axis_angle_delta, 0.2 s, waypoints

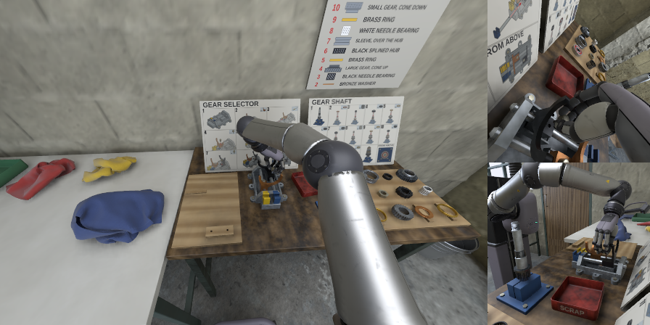R 580 -150 86, 0 0 -100, -20 -98 0, 5, tips 13 32 104, 18 49 103, 3 50 103, -11 55 102. Base. Camera 135 -7 519, 74 -6 -66, -7 -100 0

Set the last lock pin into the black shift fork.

position: 0.1 0.2 -0.8; rotation: 0.96 0.27 0.00 1.6; gripper: 0.0; thumb: 0.0 0.8 -0.3; index: 0.0 -0.3 -0.1; middle: 0.1 -0.3 -0.1; ring: 0.0 0.0 0.0
base: 0.0 0.0 0.0
